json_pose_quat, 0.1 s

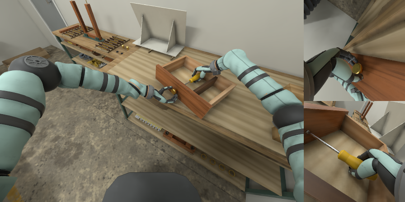R 642 -255 39, -13 18 -97, 83 56 0, 0, tips 12 35 102, 17 44 104, 4 41 103. L 537 -108 61, 58 -81 -1, 70 49 52, 33, tips 10 -17 104, 20 -63 106, 5 -63 105. Base. Head 0 42. Camera 176 -2 463, 60 0 -80, 0 -100 0
{"right": {"position": [0.642, -0.255, 0.039], "rotation": [0.100, -0.466, -0.878, -0.050], "gripper": 0.000, "thumb": [0.012, 0.035, 0.102], "index": [0.017, 0.044, 0.104], "middle": [0.004, 0.041, 0.103]}, "left": {"position": [0.537, -0.108, 0.061], "rotation": [0.690, 0.483, 0.520, -0.142], "gripper": 0.033, "thumb": [0.010, -0.017, 0.104], "index": [0.020, -0.063, 0.106], "middle": [0.005, -0.063, 0.105]}, "base": [0.000, 0.000, 0.000], "head": [-0.001, 0.732]}

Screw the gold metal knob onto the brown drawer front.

{"right": {"position": [0.642, -0.254, 0.039], "thumb": [0.017, 0.048, 0.098], "index": [0.017, 0.033, 0.099]}, "left": {"position": [0.537, -0.108, 0.060], "rotation": [0.681, 0.455, 0.545, -0.179], "gripper": 0.037, "thumb": [0.012, -0.013, 0.104], "index": [0.020, -0.065, 0.106], "middle": [0.005, -0.065, 0.105]}}
